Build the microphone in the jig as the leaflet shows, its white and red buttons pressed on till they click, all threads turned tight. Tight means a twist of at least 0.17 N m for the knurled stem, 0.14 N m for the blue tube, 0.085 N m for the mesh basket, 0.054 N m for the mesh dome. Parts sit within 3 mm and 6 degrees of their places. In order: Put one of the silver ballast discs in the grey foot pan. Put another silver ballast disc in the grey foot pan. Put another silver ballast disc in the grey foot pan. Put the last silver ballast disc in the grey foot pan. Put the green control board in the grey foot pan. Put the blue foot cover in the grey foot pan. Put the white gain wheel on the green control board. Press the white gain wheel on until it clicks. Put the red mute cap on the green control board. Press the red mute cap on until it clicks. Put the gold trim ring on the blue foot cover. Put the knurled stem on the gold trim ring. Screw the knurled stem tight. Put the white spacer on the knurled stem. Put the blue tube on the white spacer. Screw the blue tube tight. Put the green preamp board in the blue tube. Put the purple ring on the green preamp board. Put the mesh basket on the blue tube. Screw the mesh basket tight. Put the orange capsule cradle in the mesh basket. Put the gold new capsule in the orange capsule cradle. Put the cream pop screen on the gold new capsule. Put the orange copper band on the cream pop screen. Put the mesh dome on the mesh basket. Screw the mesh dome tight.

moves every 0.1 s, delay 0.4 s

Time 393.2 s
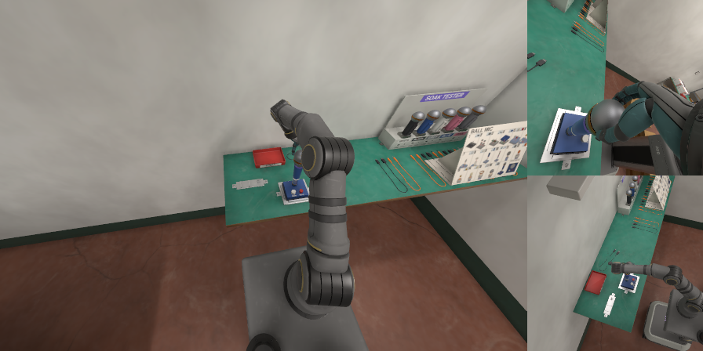C551 R541631386498600502588503453053t512506605i519571605m505571605e533569321

hold
Rt500504500i500499500m500498500
R500501501500498500500t499500500i500499500m500499500
R500500501499493499500t500499500i500501500m500501500
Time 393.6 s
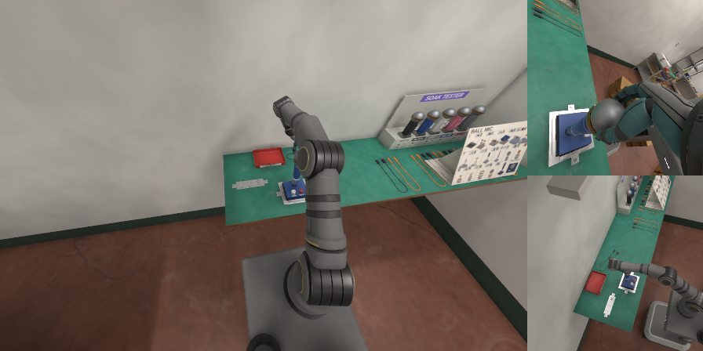C551 R541631386499600501579502438053t512506605i519571605m505571605e533573323

R500499501499485499500t500498500i500502500m500502500
R500499501499473499500t500498500i500503500m500503500e504481486
R501499500500463500500t500497500i500503500m500503500
R501499500500453500500t500496500i500505500m500506500
R500499500500446500500m500505500
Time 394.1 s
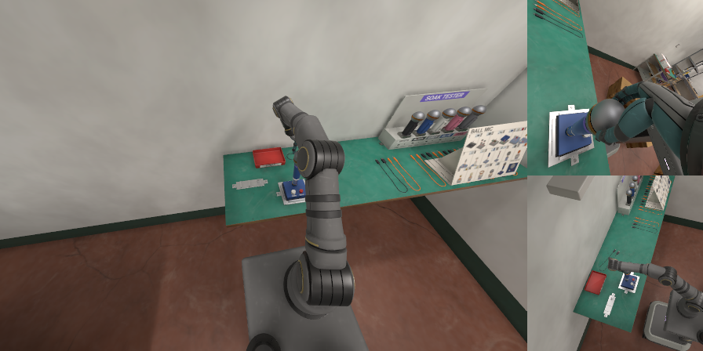C551 R541631386500600501582501443055t512505605i520572605m505572605e532572323

R500499500500442500500m500503500
R500499500500440500500
R500500500500440500500
R500500500500441500500
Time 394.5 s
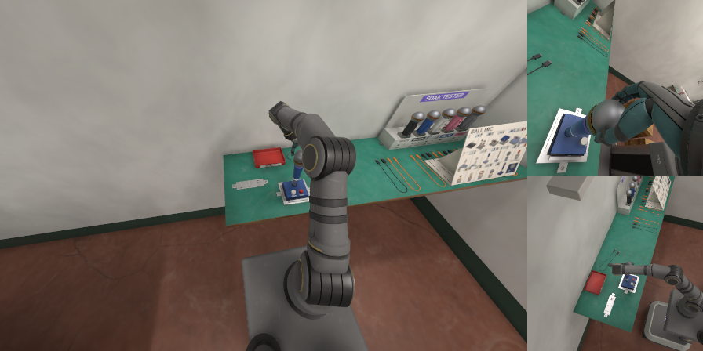C551 R541632387500600500599500489063t512501605i520577605m505577605e535561312

R500500500500446500500
R500500501500451501500
R499500501500457501500
R500500501501462501500e520500491
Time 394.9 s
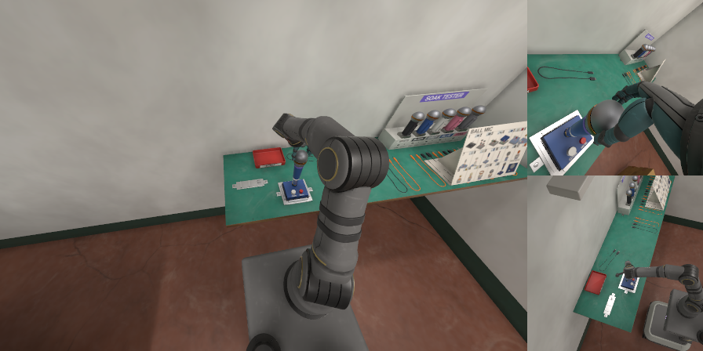C551 R541631387500600499579500562066t512500605i520579605m505579605e538551297

R500500501501465500500
R501500501500467500500
R500499502500467500500
R500499501500467501500
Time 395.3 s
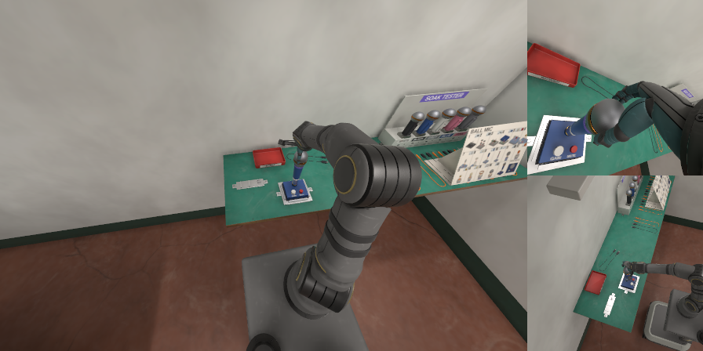C551 R540631387500600499529501596066t512500605i520579605m505579605e542549291

R501499501500465501500
R501499501500462501500
R501499501500456500500
R501499500500451500500
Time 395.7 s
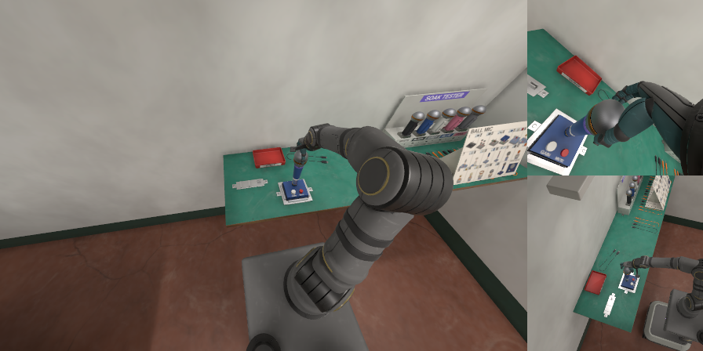C551 R540632387500600500486501599066t512500605i520579605m505579605e556552291

R501500500500446500500
R500501500500444500500
R500501500500447501500
R500501500500453500500
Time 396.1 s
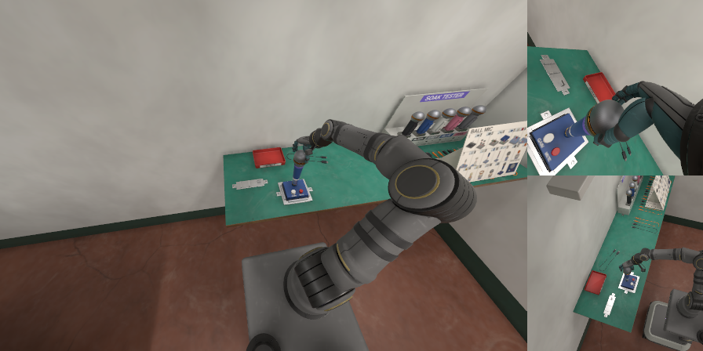C551 R540631387500600500439500579066t512500605i520579605m505579605e575566295

R500501499500464500500
R499501499500474500500
R500500499500485500500
hold
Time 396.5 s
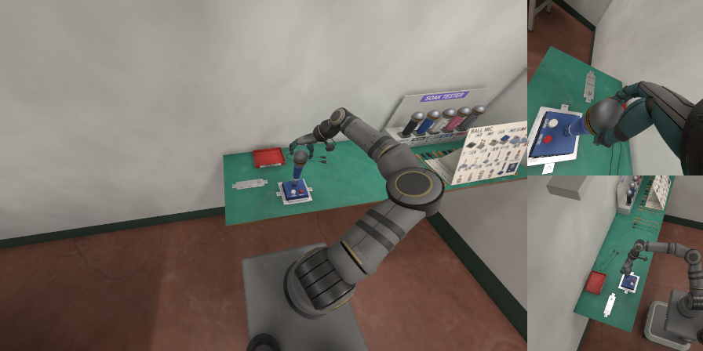C551 R540631387500600500403500523066t512500605i520579605m505579605e578582308

hold
hold
Rt501502500i500498500m500497500
Rt501505500i500495500m500495500
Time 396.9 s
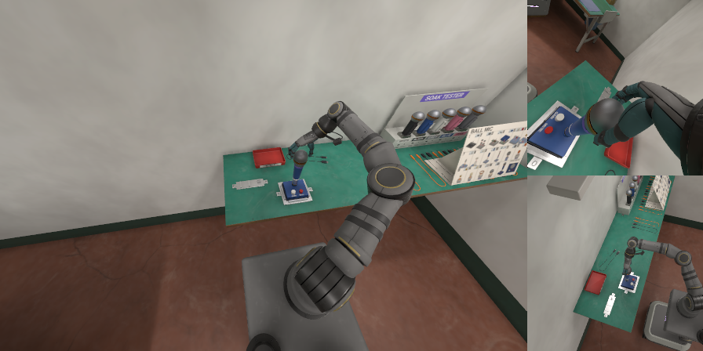C551 R540631386499600500400499492066t512500605i520579605m505579605e575586314

hold
R499499500500499500500t500505500i500495500m500495500
Rt500505500i500495500m500495500
R500500500500500500500i500495500m500495500e502503500
R500500500500508500500t500499500i501500500m500498500e506499495
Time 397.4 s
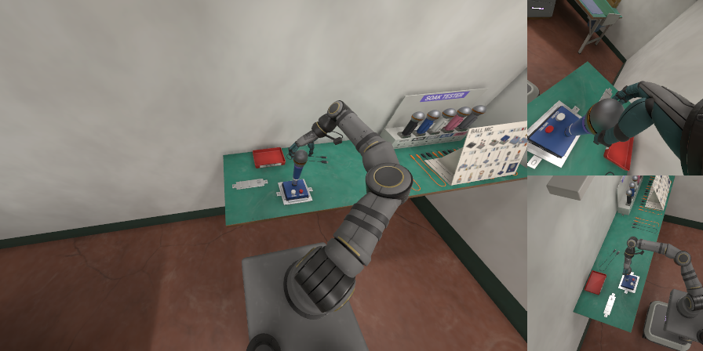C551 R540631386500600500400500491060t513503605i520576605m505575605e575586314

R500500500500517500500t500504500i500499500
R500500500500529500500t500507500i500498500
R500500500500539500500m500498499
R500499500500549500500
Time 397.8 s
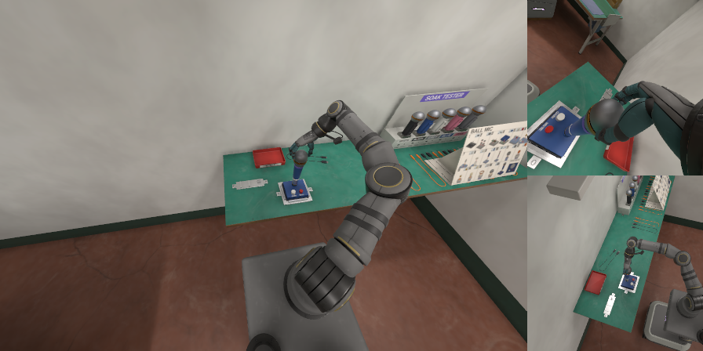C551 R540631386499600500400499491054t513505604i520571605m505571605e576586314

R500500500500555500500i500497500m500497500
R500500500500557500500
R500500501500555501500
R500500501500548501500
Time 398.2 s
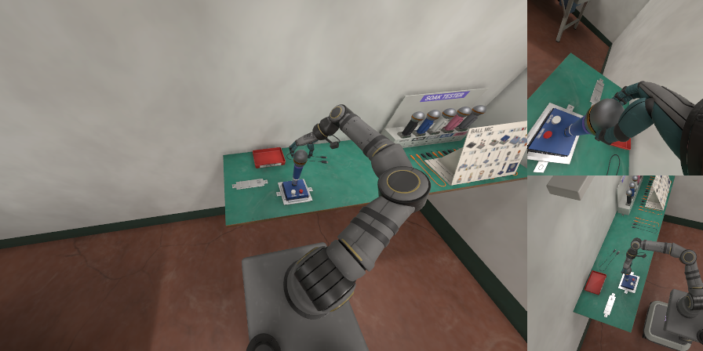C551 R540631387500600500405500531053t513505604i520572605m505571605e579577303

R499500501500541500500
R500500501500535500500
R500500501500532500500
R500500501500530500500t502506500i499497500
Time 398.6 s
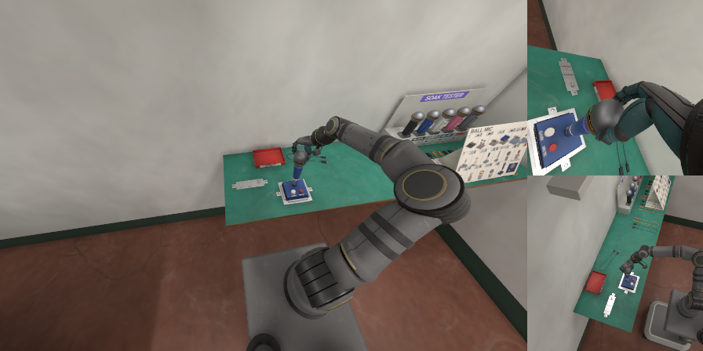C551 R540631387500600500448500585053t512506604i520571605m505571605e567559292

R499500500500530500500
R500500500500531500500
R500500500500533500500
R500500501500538499500
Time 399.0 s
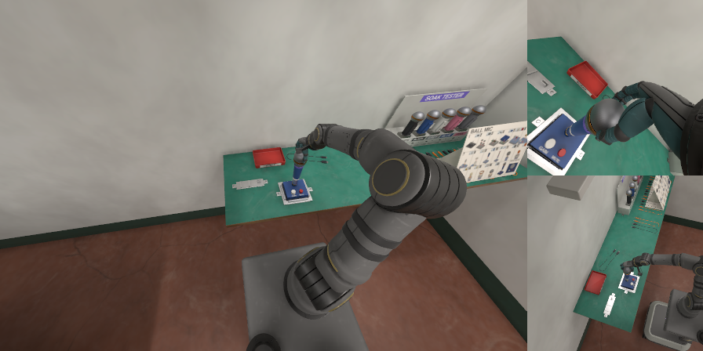C551 R540631387499600499491500600053t512506604i520571605m505571605e549550291

R500500501500544499500e489504515
R500500501500551499500
R501500502500557499500
R500500501499560499500
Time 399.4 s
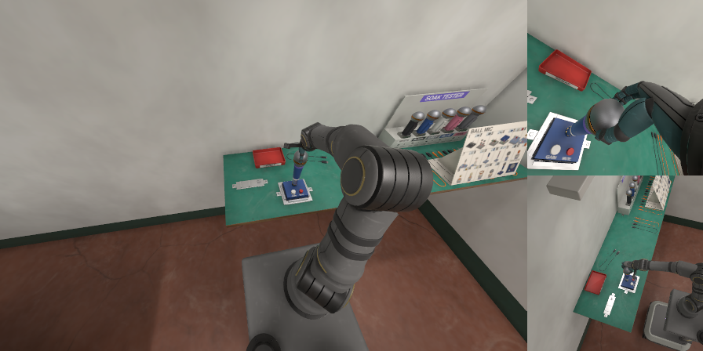C551 R540631386499600500531501595053t513506604i520571605m505571606e539549291

R500500501499560499500
R500500500499555499500
R500500499499549499500
R500500499499538500500
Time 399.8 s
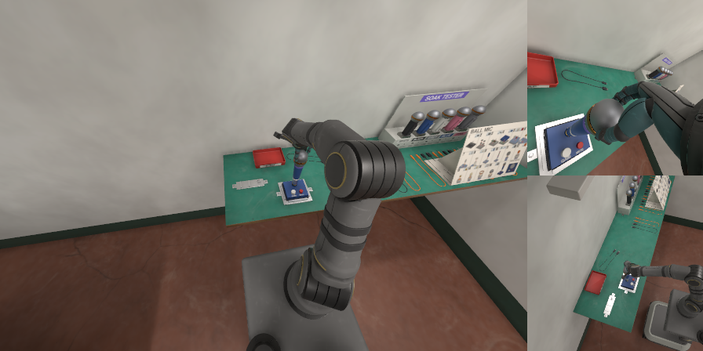C551 R541631387499600500583501555053t513506604i520571605m505571606e536553302

R500500500499527500500
R500500500500515500500
hold
hold
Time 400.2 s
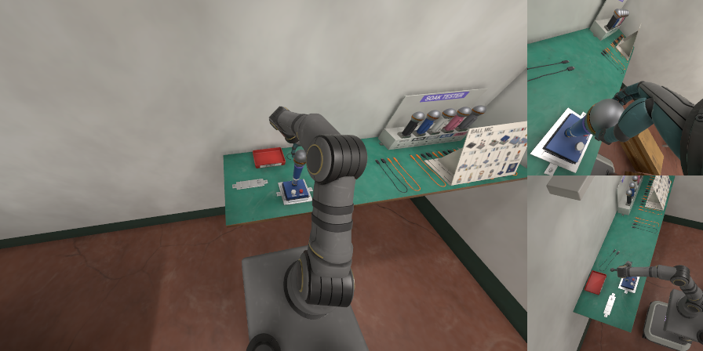C551 R541631386500600500600500490053t513505604i520571605m505571606e533562314

hold
Rt501505500i500498500m500498499
R500500500499498500500t500502500i500499500m500499500
R500500500499492500500t500499500i500501500m500501500e505497496
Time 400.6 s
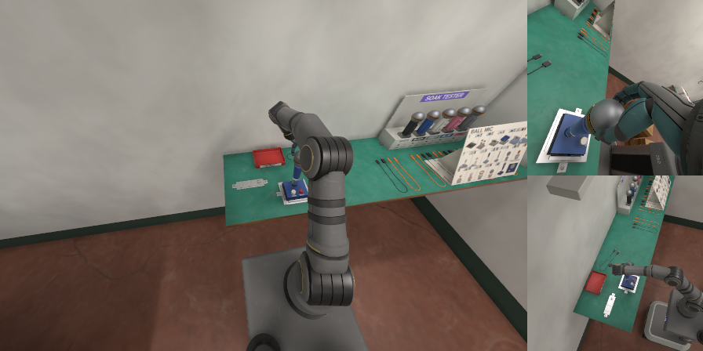C551 R541631386500600501596500472053t513505604i520571605m505571606e532565317

R500500501500485500500t500498500i500501500m500501500
R501499501500474500500t500498500i500502500m500502500
R501499501500463500500t500497500i500503500m500503500
R501499500500452500500t500495500i500506500m500506500
R500500500500445500500t500496500
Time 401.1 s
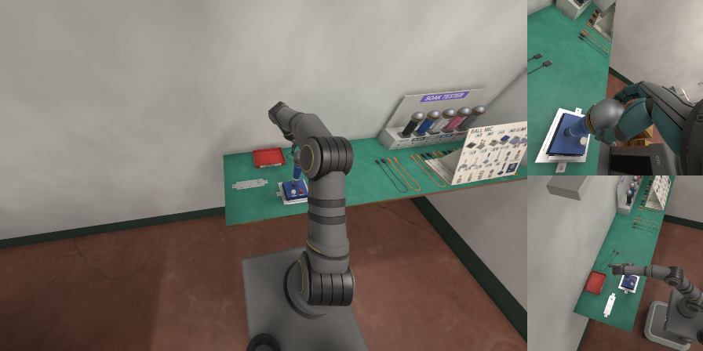C551 R541631386500600500598500478055t513505604i520572605m505572606e534564316

R500500500500442500500t500498500i500503500
R500500500500442501500
R500499500500445501500m501500500
R500499501501450501500
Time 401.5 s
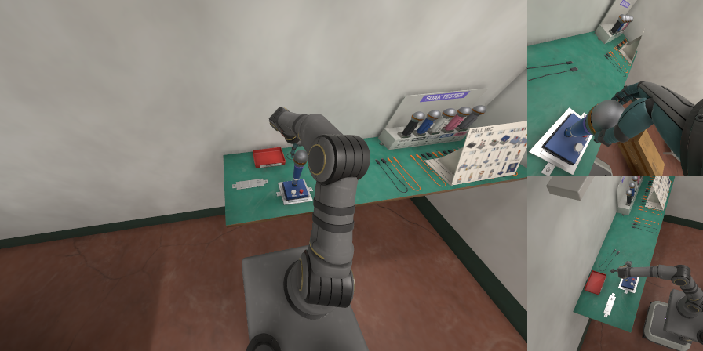C551 R541631387500600500596500528063t513501604i520577605m505577606e536555304

R500499501501456500500
R500500501501462500500
R500500501500465500500e525502497
R500500501500467500500
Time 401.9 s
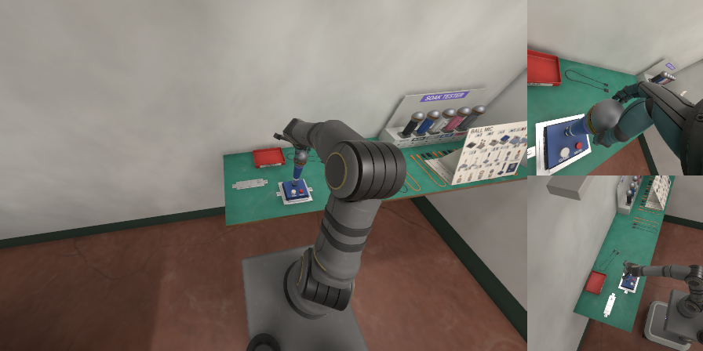C551 R540631387500600499553501585066t513500604i520578605m505579606e539549293

R501499502500468501500
R501500501500468501500
R501499501500466500500
R501499500500462500500
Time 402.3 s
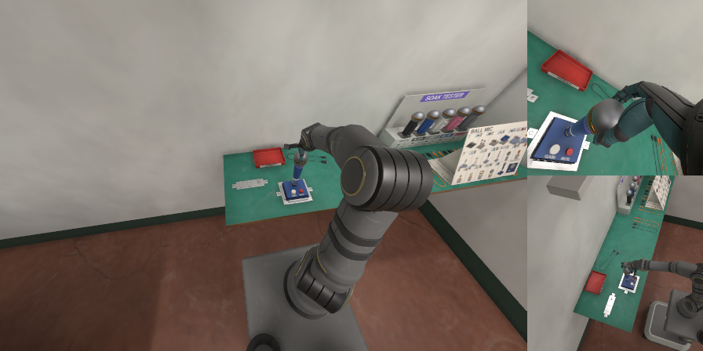C551 R540632387500600500507500600066t513500604i520578605m506578606e547549291

R500499501500456500500e557541511
R501499501500450501500
R501500501501446501500
R501501500501444500500
